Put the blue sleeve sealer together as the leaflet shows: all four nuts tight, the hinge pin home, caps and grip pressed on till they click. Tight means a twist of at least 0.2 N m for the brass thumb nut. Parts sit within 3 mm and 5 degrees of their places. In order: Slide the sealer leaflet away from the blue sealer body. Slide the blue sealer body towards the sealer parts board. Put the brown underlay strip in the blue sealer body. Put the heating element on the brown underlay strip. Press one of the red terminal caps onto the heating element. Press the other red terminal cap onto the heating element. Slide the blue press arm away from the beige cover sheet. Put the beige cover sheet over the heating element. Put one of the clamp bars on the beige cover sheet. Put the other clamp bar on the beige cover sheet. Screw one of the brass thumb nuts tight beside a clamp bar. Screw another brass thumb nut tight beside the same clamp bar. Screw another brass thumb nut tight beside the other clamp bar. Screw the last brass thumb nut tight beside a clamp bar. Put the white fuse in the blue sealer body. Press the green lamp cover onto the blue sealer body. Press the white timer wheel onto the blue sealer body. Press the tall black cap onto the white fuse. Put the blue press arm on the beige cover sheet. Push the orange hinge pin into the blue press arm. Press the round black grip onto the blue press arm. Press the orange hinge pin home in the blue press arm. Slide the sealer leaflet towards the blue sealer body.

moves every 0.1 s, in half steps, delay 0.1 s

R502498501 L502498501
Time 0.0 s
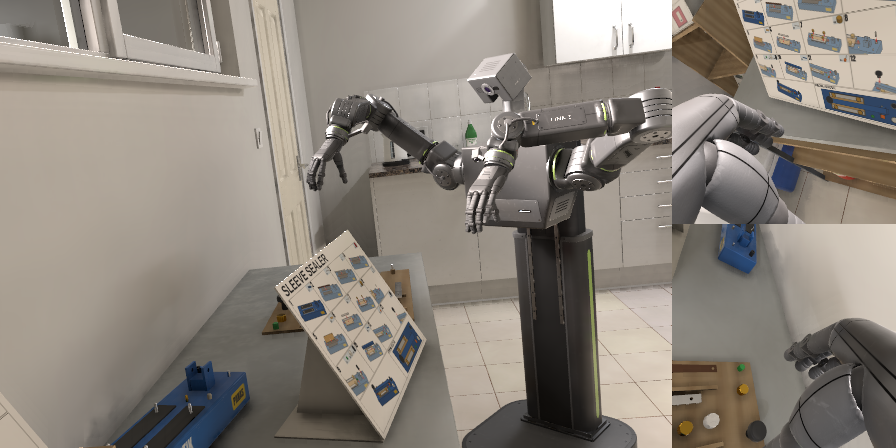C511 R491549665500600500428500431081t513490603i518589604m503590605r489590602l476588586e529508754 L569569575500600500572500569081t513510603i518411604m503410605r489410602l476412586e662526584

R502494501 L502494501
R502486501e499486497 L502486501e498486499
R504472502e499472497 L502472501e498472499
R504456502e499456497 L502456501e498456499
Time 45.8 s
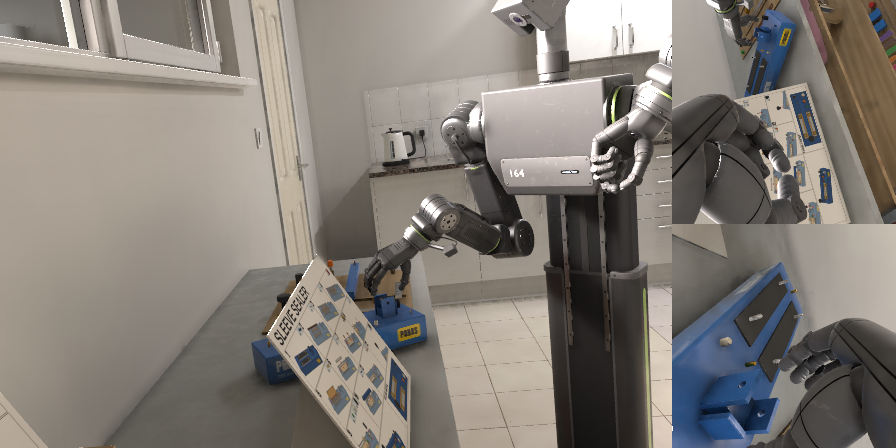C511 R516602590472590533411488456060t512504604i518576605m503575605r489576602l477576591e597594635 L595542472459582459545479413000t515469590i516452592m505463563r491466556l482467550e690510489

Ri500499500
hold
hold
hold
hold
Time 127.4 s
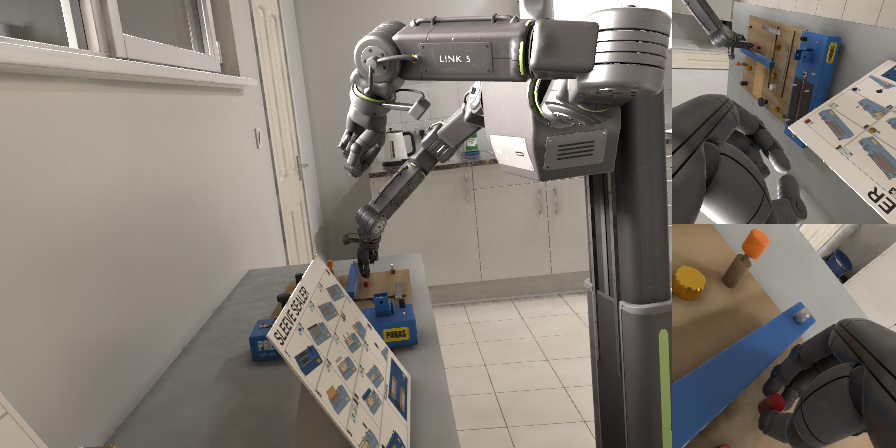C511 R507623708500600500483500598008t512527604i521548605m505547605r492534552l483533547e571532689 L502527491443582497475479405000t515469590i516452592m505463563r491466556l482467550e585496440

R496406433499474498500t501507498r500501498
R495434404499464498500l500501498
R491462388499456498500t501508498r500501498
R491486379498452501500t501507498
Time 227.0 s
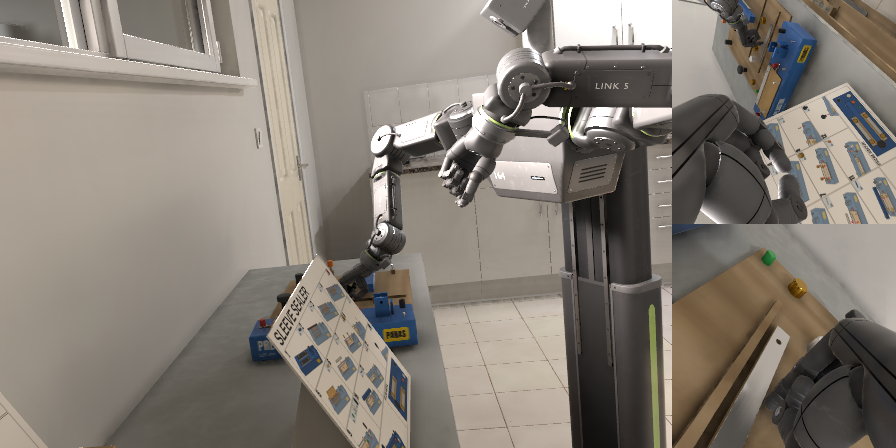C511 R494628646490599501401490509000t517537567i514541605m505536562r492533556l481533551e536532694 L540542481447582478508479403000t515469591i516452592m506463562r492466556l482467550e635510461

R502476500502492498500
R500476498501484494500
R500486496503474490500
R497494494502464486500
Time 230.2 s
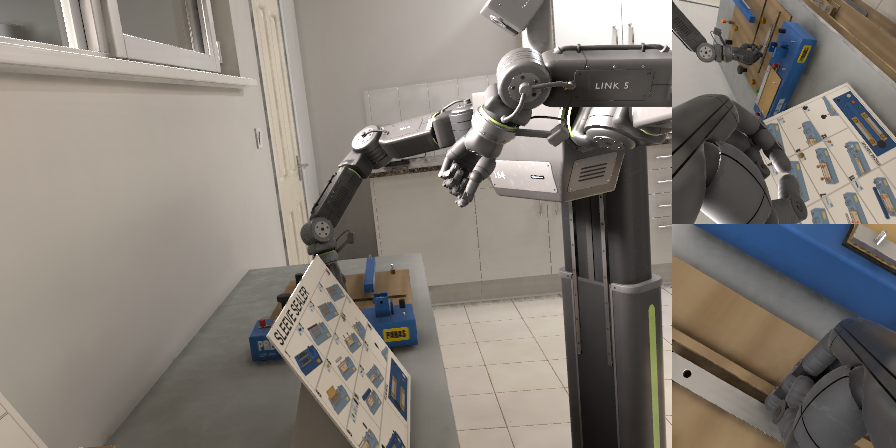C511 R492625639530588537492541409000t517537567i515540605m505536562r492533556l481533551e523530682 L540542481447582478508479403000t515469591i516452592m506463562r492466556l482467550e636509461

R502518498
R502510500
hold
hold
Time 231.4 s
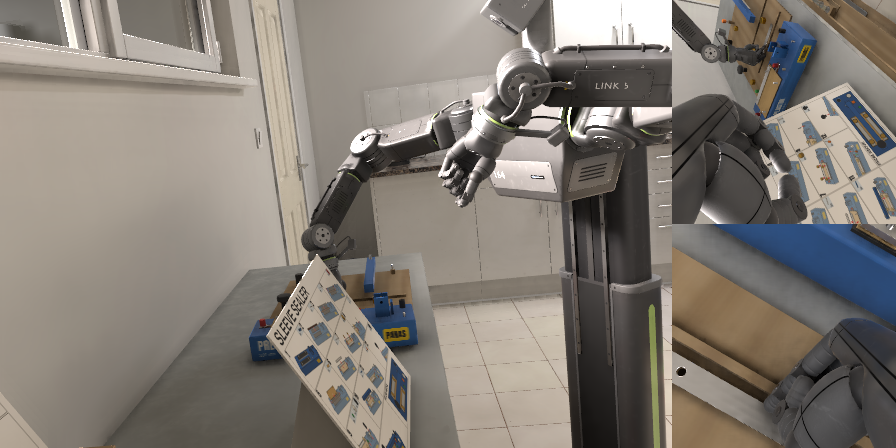C511 R492628639530588537492541409000t517537567i515539604m505536562r492533556l481533551e522532680 L540542480447582478508479403000t515469591i516452592m506463562r492466556l482467550e636509461

Ri499503501
R501502506i499503501
R501502508
R501502510i499503501
R503502512i499503501
hold
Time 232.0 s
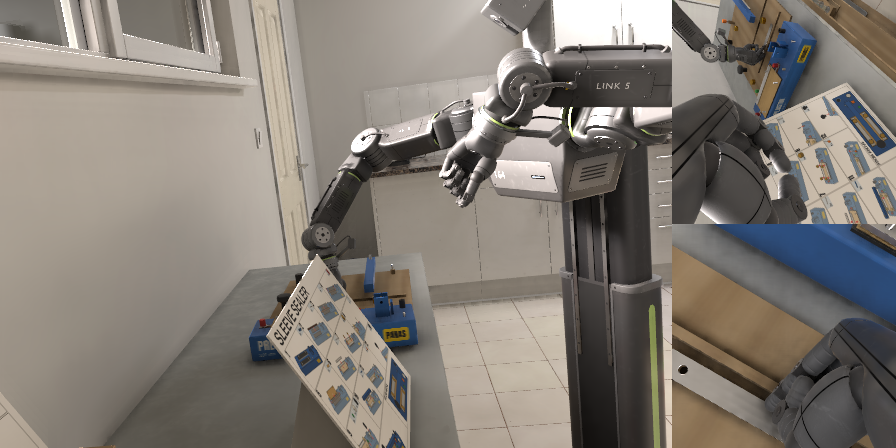C511 R492628640530588537492541409000t517537567i514540605m505536562r492533556l481533551e522532680 L541542480447582478508479403000t515469591i516452592m506463562r492466556l482467550e636509461

R503502508
hold
hold
hold
R503502506
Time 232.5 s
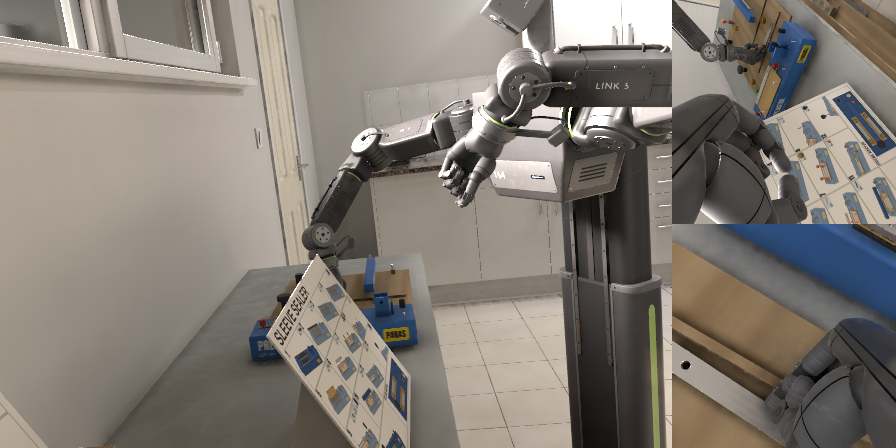C511 R492628641530588537492541409000t517537567i514540605m505536562r492533556l481533551e522532681 L540542480447582478508479403000t515469591i516452592m506463562r492466556l482467550e636509461

R505500507
R505500509
R507500511i499503501
R508502513
R510504515i499501500
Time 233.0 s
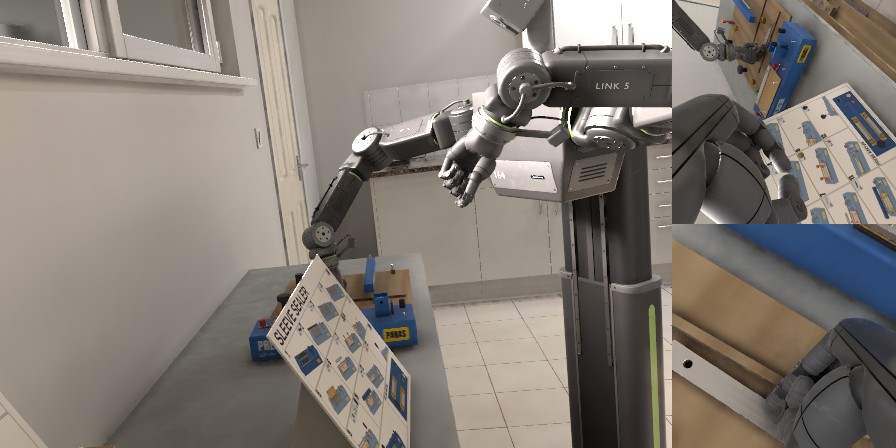C511 R493628641530588537492541409000t517537567i514542605m505536562r492533556l481533551e523532682 L540542480447582478508479403000t515469591i516452592m506463562r492466556l482467550e636509461

R510504515
R510504517
R510502517i499503501
R510502515
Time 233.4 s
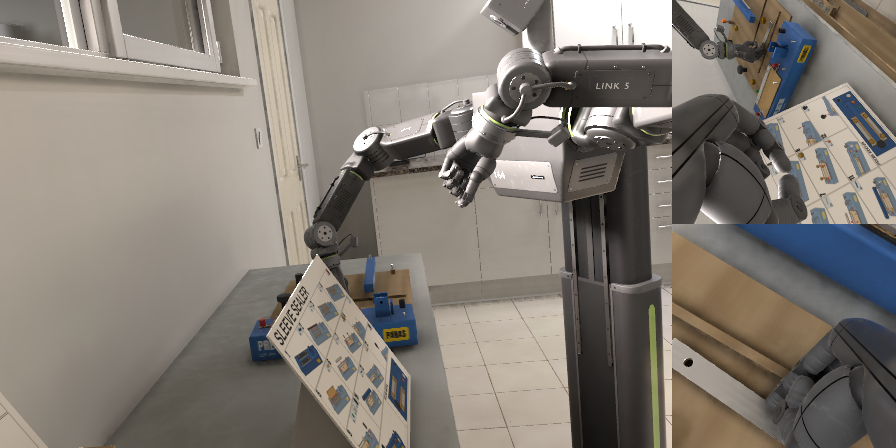C511 R494628643529588537492540409000t517537567i514541605m505536562r492533556l481533551e524531683 L540542480447582478508479403000t515469591i516452592m506463562r492466556l482467550e636509461

R510502513
R509504511i499500500
R507504511i500499500
Ri500498499
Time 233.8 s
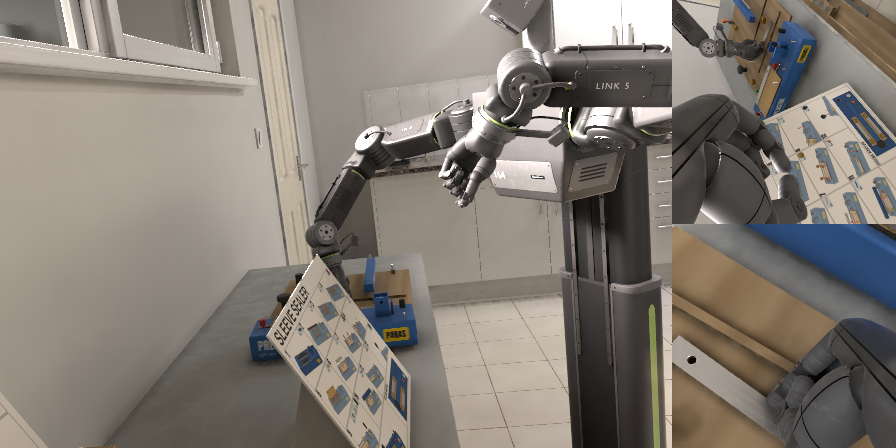C511 R495628645529588537492540409000t517537567i514542605m505536562r492533556l481533551e525531684 L540542480447582478508479403000t515469591i516452592m506463562r492466556l482467550e636509461

hold
R504502504i500499500
hold
hold
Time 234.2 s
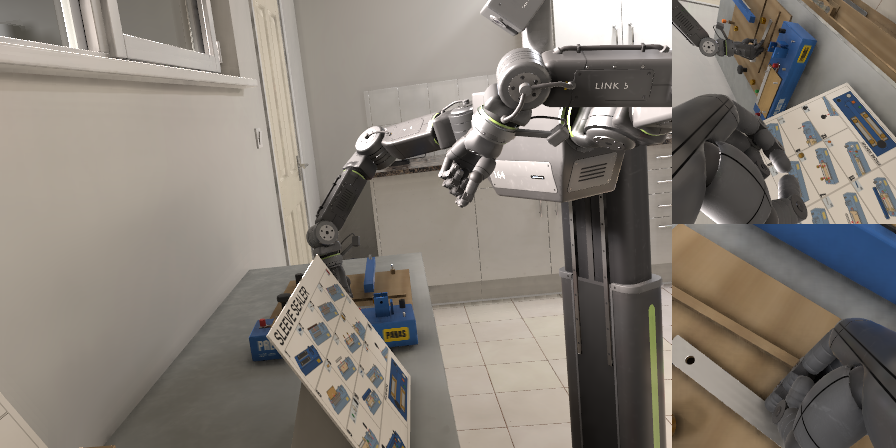C511 R495628646530588537492541409000t517537567i514540604m505536562r492533556l481533551e526531685 L540542481447582478508479403000t515469591i516452592m506463562r492466556l482467550e636509461

R502486502498500500500i500499500
R502474502494502501500i500501500
R504468504484504504500
R507472507474508505500
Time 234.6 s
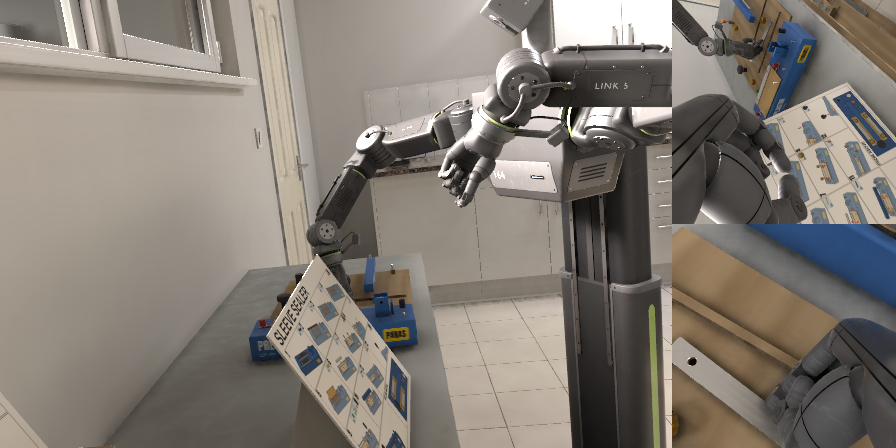C511 R495626646530589536492540409000t517537567i515539604m505536562r492533556l481533551e527530686 L540542481447582478508479403000t515469591i516452592m506463562r492466556l482467550e636509461

R508478513466510506500
R506480517462512504500
R506482517462512506500
R506484515464512506500
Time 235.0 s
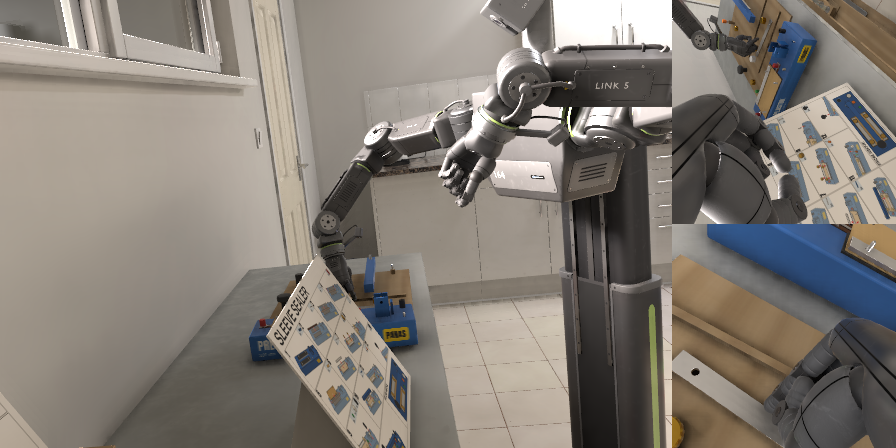C511 R496622647528594518486523404000t517537567i515538604m505536562r492533556l481533551e533529691 L540542481447582478508479403000t515469591i516452592m506463562r492466556l482467550e636509461

R505488511472510505500
R505490507480508502500i500501501
hold
R502496502494502501500
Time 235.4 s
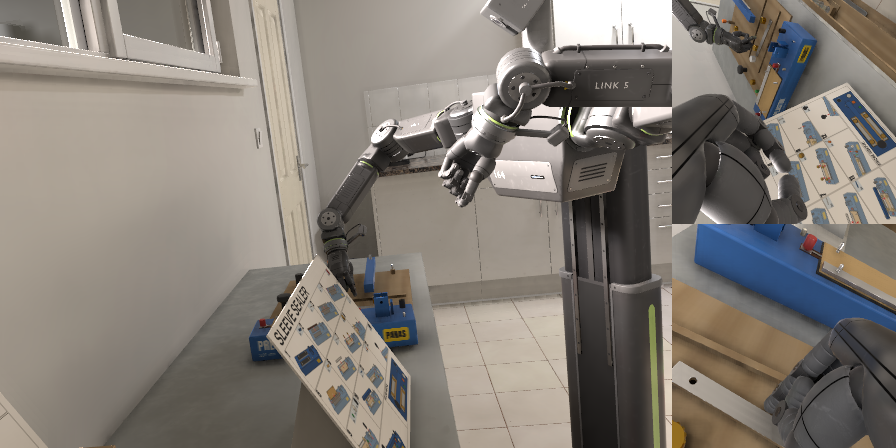C511 R497620648526597500480505402000t517537567i515539604m505536562r492533556l481533551e537528695 L540542481447582478508479403000t515469591i516452592m506463562r492466556l482467550e636509461

hold
hold
hold
Ri499501500
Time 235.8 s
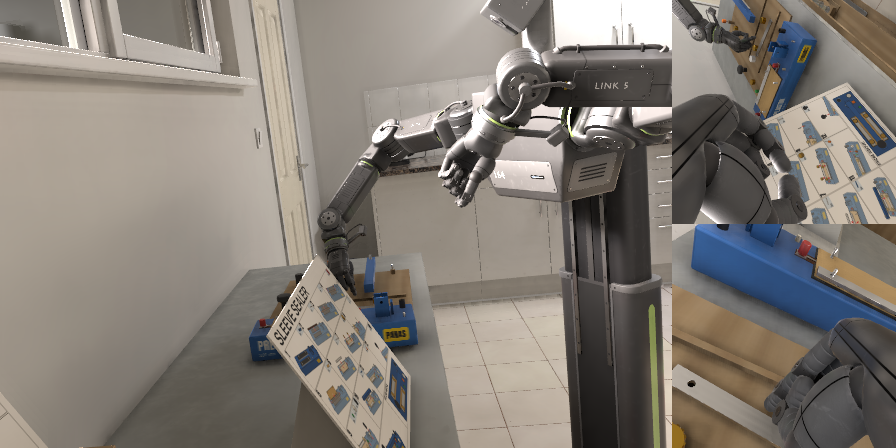C511 R497620649526597497479502402000t517537567i515540604m505536562r492533556l481533551e538528695 L540542481447582478508479403000t515469591i516452592m506463562r492466556l482467550e635509461

Rt500500507i498508502
Rt499492525i498524504
Rt497472536i498539502
Rt496457529i500540497
Rt497461514i500528496l501500500
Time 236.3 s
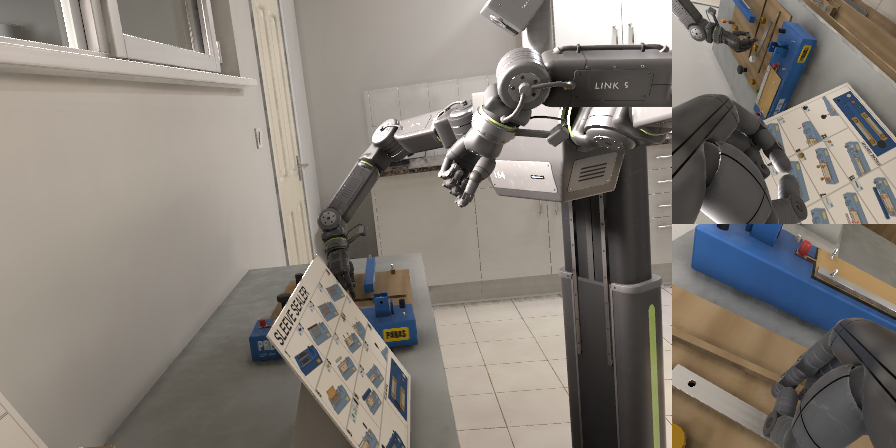C511 R497620649526597497479502402005t516531590i512561608m505536562r492533556l481533551e538528695 L540542481447582478508479403000t515469591i516452592m506463562r492466556l482467550e636509461

Rt498474501
hold
R502500500
hold
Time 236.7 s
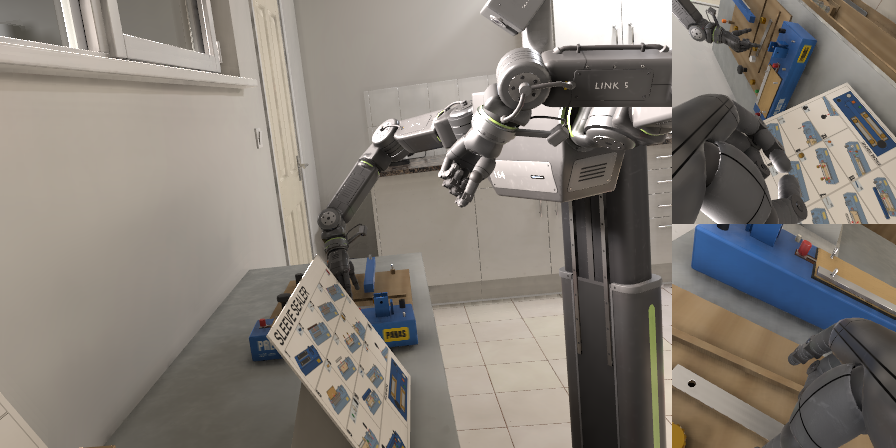C511 R497620649526597497479502402060t513490604i513589604m505536562r492533556l482533551e538528695 L540542481447582478508479403000t515469591i516452592m506463562r492466556l482467550e636509461

hold
Rt500502501i500493502
Rt500507501i500487495
Rt500510498i500485491
Rt500511494i500488486
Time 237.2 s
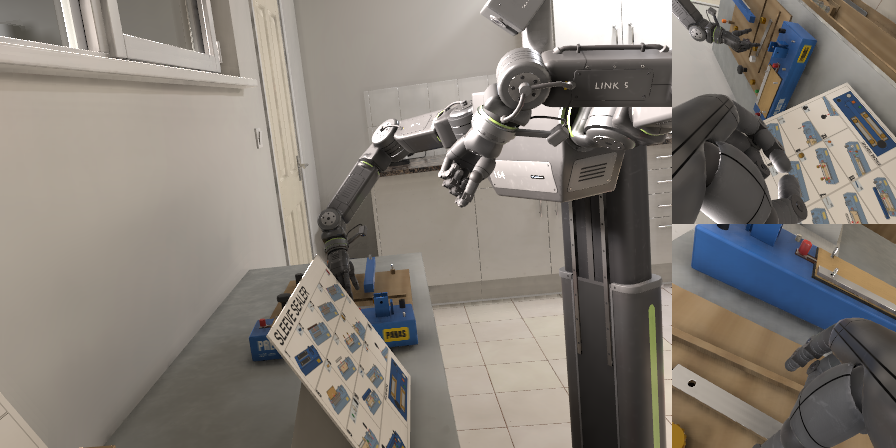C511 R497620648526597497479502402052t512493604i513578604m505536562r492533556l482533551e538528695 L540542481447582478508479403000t515469591i516452592m506463562r492466556l482467550e636509461

Ri500491490
Ri501490495
Rt501499493i501491499
Rt500502488i501495500
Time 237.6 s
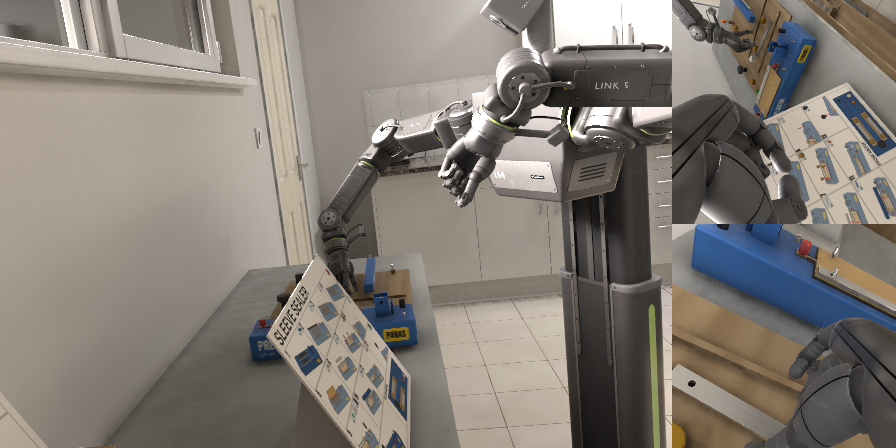C511 R497620648526597497479502402033t513505602i513565591m505536562r492533556l482533551e538528695 L540542481447582478508479403000t515469591i516452592m506463562r492466556l482467550e636509461

Rt500508490i500497500
Rt501511493
Rt501510496
Rt500503500i500498500l500500499
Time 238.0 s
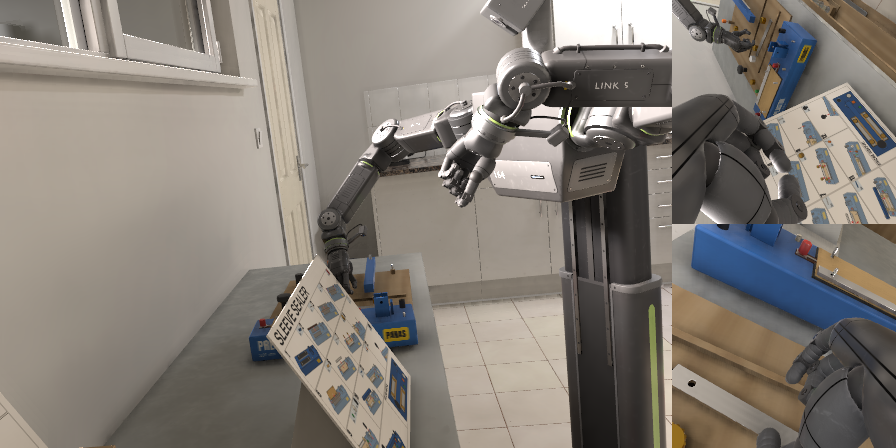C511 R497620648526597497479502402023t513513591i514560591m505536562r492533556l482533551e538528695 L540542481447582478508479403000t515469591i516452592m506463562r492466556l482467550e636509461

Rt499500500i501495499m500500498r500501498l500500498
Rt500501500i500499500m500500501r500501500l500500499
Rt501504499i500501500m500500501
Rt501502499i500501500m500500501r500500501
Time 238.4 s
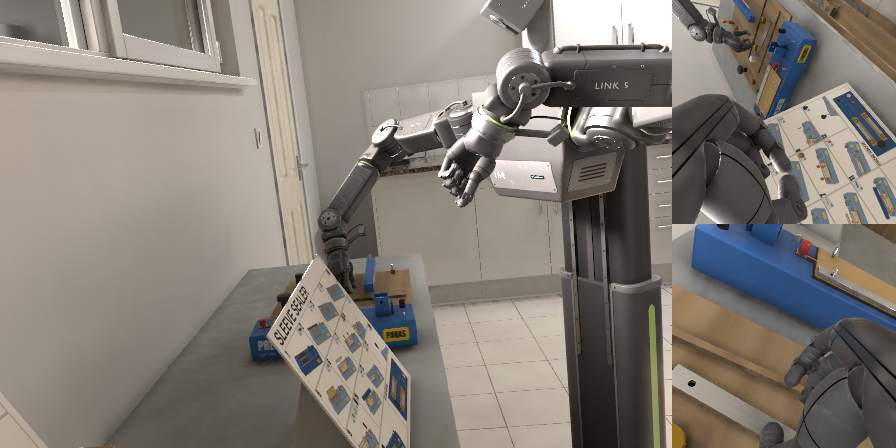C511 R497620648526597497479502402018t513516591i514558591m505536562r492534555l482533549e538528695 L540542481447582478508479403000t515469591i516452592m506463562r492466556l482467550e636509461

Rt501502500i500502500l500500501
Rt500501500
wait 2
R502514500
R502532500
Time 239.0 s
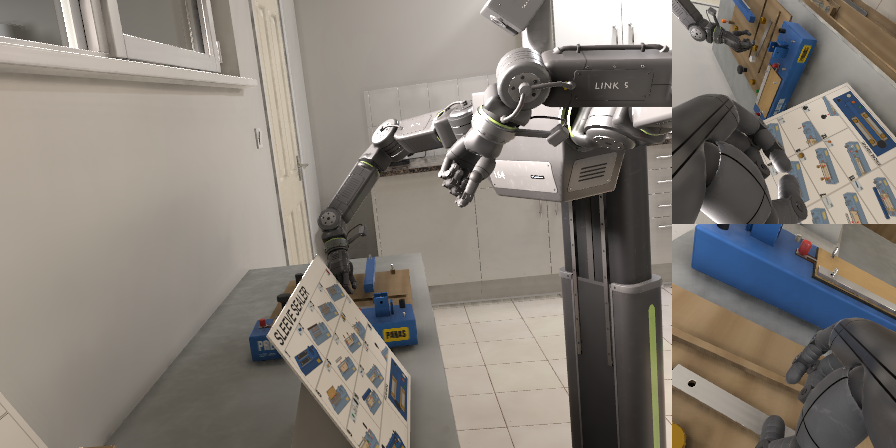C511 R497620648526597497479502402017t514519590i514560591m505536562r492534555l482533550e538528695 L540542481447582478508479403000t515469591i516452592m506463562r492466556l482467550e636509461

R502552498
R500560498
R500554498
R502538500502500500500
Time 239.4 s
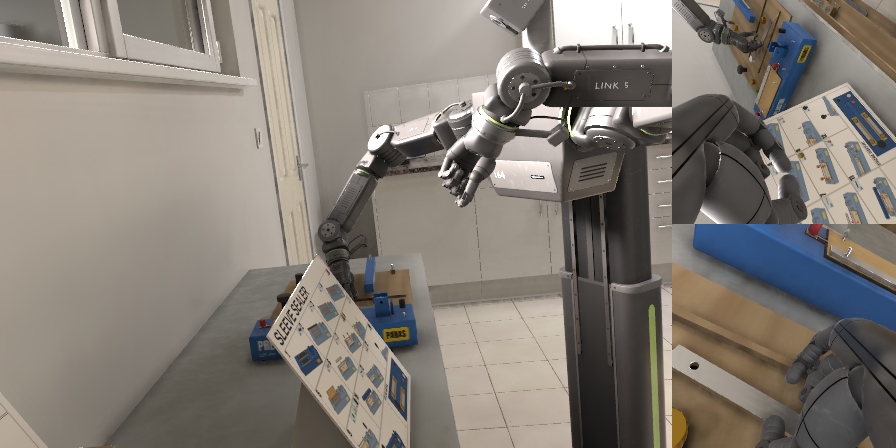C511 R497629648526596497479502402017t514519590i514560591m505536562r492534555l482533550e534532692 L540542481447582478508479403000t515469591i516452592m506463562r492466556l482467550e636509461

R502520500
hold
hold
R502500502i500500501
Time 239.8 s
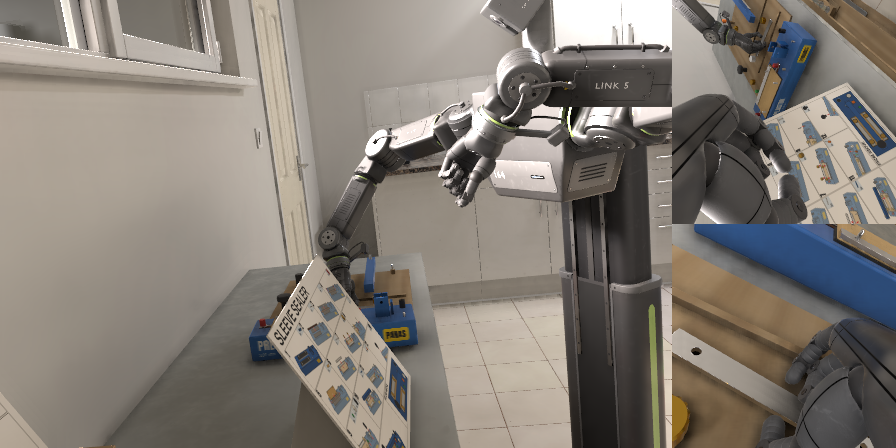C511 R497632648526596497479503402017t514519590i514560590m505536562r492534555l482533550e532534690 L540542481447582478508479403000t515469591i516452592m506463562r492466556l482467550e636509461

hold
Rt500502500i500498501
Rt500505500i500496501
hold
Ri500496500
Ri500495500
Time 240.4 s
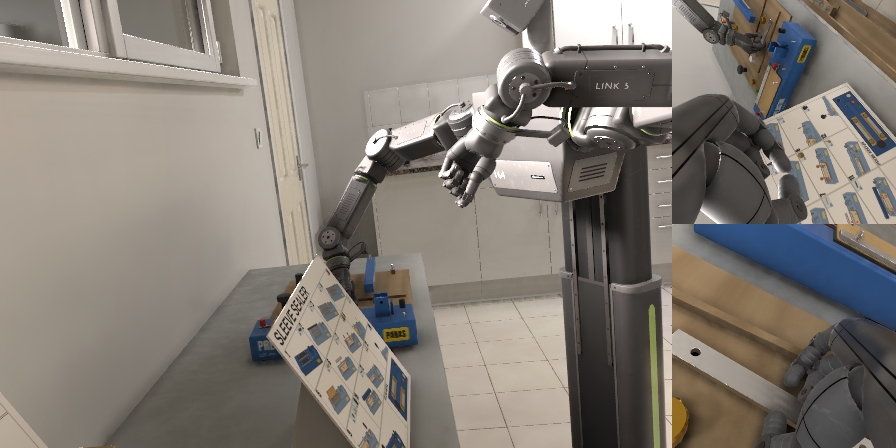C511 R496632648526597497479503402011t514523590i514557591m505536562r492534555l482533550e532534690 L540542480447582478508479403000t515469591i516452592m506463562r492466556l482467550e636509461

Rt500501500
Rt500497500i500496501
Ri500496501
Ri500496500
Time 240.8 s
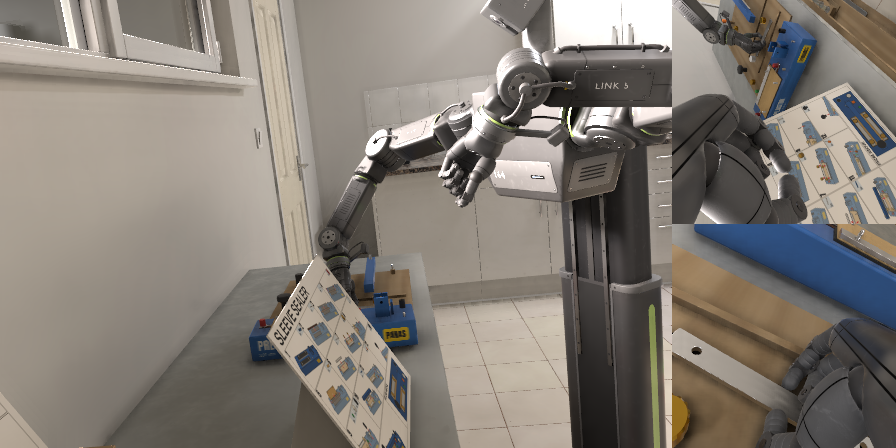C511 R496632648526597497479503402010t514523590i515554591m505536562r492534555l482533550e532534690 L540542481447582478508479403000t515469591i516452592m506463562r492466556l482467550e636509461

R502502502i501495500
Ri501495500
hold
Ri500495500
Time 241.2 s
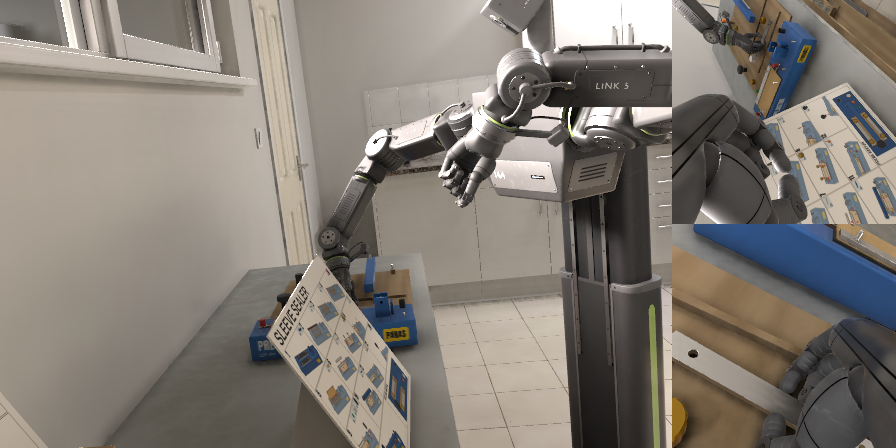C511 R496632648526597497479503402010t514521590i515550592m505536562r492534555l482533550e532534690 L540542480447582478508479403000t515469591i516452592m506463562r492466556l482467550e636509461

R502500504i500499500
Rt500503499i500497498m500500499r500500499l500500499
R502502504t501504499m500500497r500500497l501500498
Rt501504499i501496498
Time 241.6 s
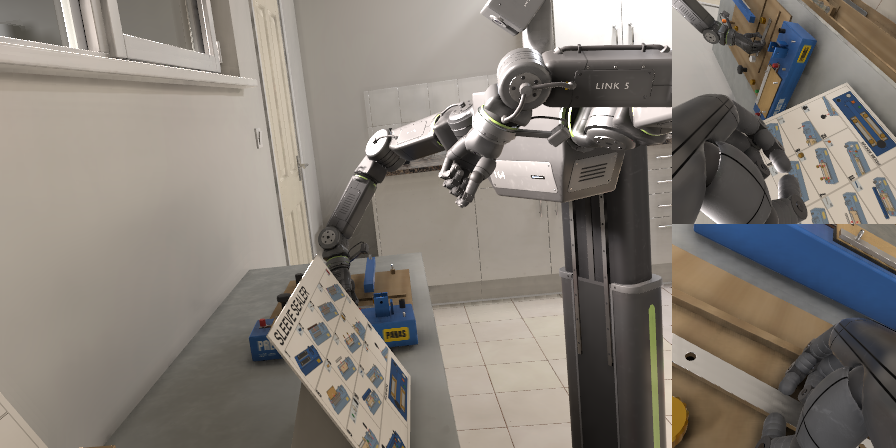C511 R496632648526597497479503402008t514522590i515549591m505536562r492534555l482533550e532534690 L540542480447582478508479403000t515469591i516452592m506463562r492466556l482467550e636509461

Rm500500497l501500498
Rt500502499m500500497r500500498l500500498
Rr500500498l500500498
Rm500500497r500500498l500500498
hold
R504498500m500501498r499501498l500501499
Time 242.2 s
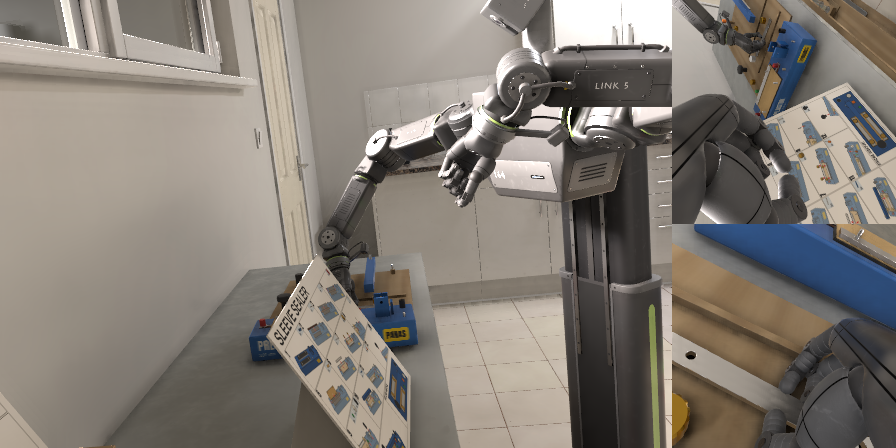C511 R496632648526597497479503402007t515523590i516550591m505537556r492534551l482533546e532534690 L540542481447582478508479403000t515469591i516452592m506463562r492466556l482467550e635509461

R504490500
R504478500
R502460500i500496498l500501499
R500444500t499500500i500497499m500500501
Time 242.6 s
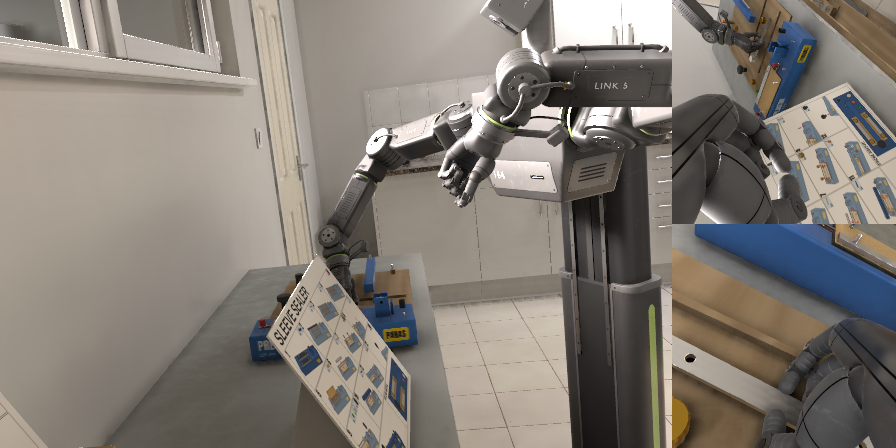C511 R497630648526597498479503402008t515523590i516550592m505537555r491535549l482534545e533533691 L540542481447582478508479403000t515469591i516452592m506463562r492466556l482467550e636509461

R500424498r500500501l500500501
R499410492m500499502
R491400473498498500500t500501499
R480404448498496500500t500503499i500496499
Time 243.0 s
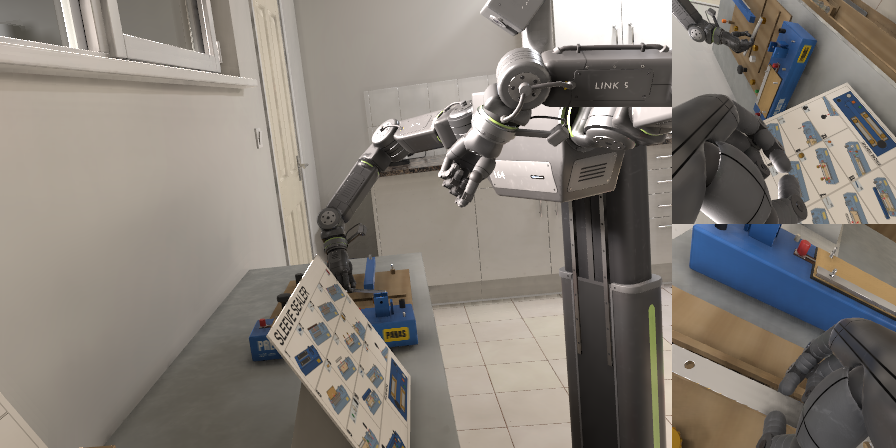C511 R496617648526597498479503402008t514523591i515549592m505537556r491535550l482534546e538528695 L540542481447582478508479403000t515469591i516452592m506463562r492466556l482467550e636509461

R467428419500494500500
R458456398500494498500i501496498
R452480385500492498500t500502498
R450492379500492500500
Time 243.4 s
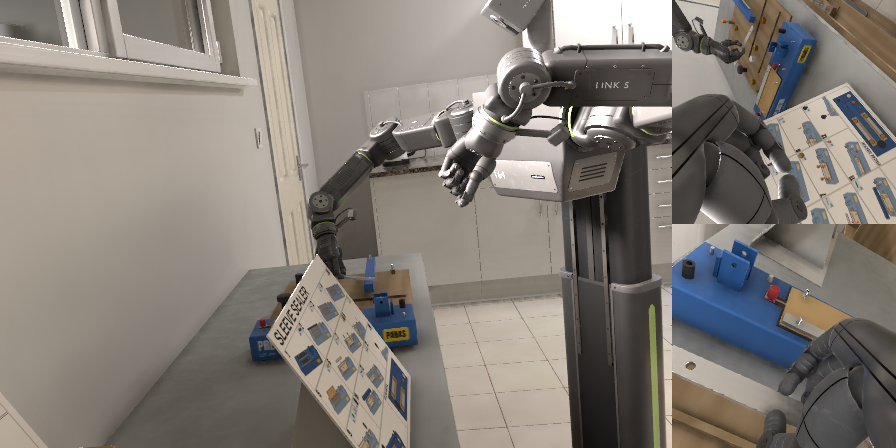C511 R490606634526597498482503402007t514523591i515549593m505536557r491535550l482534546e536527694 L540542481447582478508479403000t515469591i516452592m506463562r492466556l482467550e635509461

R450496379500492500500e421514423
R452498379500494502500
R452498379500494502500
R452498381498494502500
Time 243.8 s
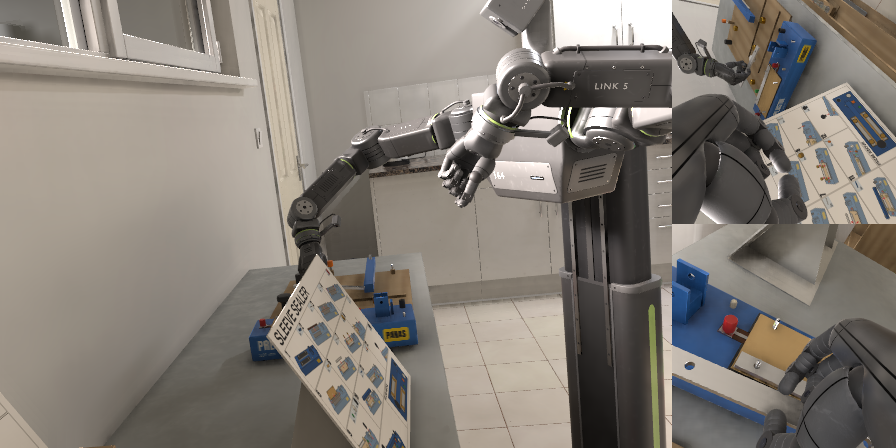C511 R481605613527596500487504401007t514524591i515550592m505536557r491535550l482534546e522530681 L540542481447582478508479403000t515469591i516452592m506463562r492466556l482467550e636510461

R455498386498494502500t500502498
R458500396498494502500t500503498i501495497m500501499r500500499l501500499
R466506413500494502500
R474516433m500501498
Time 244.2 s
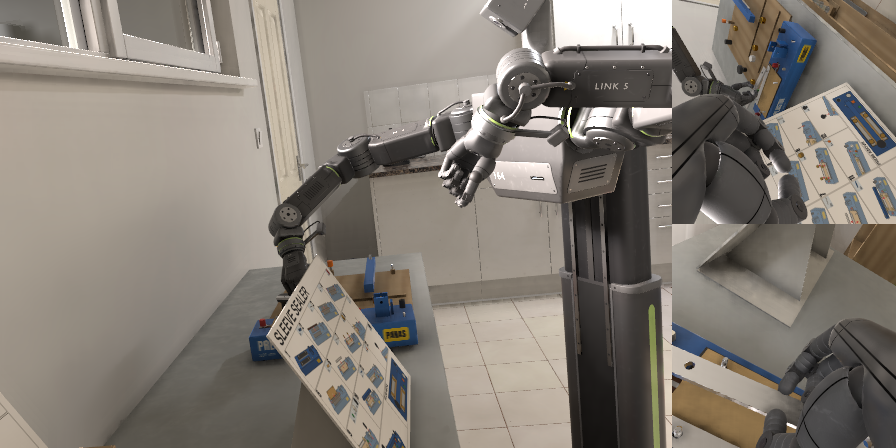C511 R473605593527596501491503400007t514524591i516550592m505537556r491535550l482534546e512533665 L540542480447582478508479403000t515469591i516452592m506463562r492466556l482467550e636510461

R485524459r500501499l500500499
R494528483e490516465
R500522496
Rt500501499i500495498
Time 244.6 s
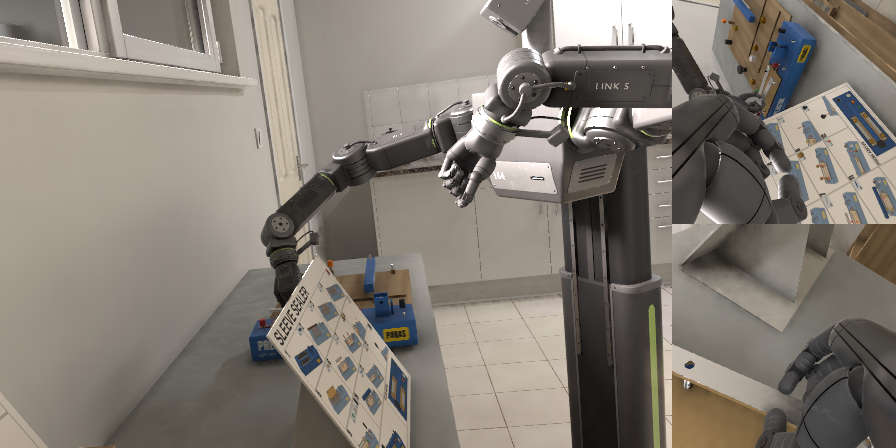C511 R470610586527596501492504400007t514524591i516550592m505538555r492535549l482534545e509537655 L540542480447582478508479403000t515469591i516452592m506463562r492466556l482467550e636510461

R502502502m500499501r500499501l500500501
Rm500499502
hold
hold
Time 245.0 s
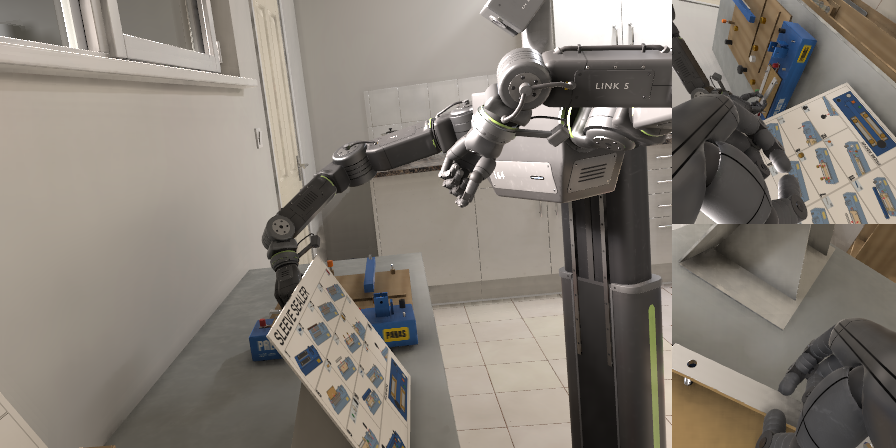C511 R470611586526597501492503400007t514523591i515549592m505537556r492535550l482534545e508537654 L540542480447582478508479403000t515469591i516452592m506463562r492466556l482467550e636509461

R500500502501498494500
R500504502503498490500
R500506502504496485500
R498506502504496483500
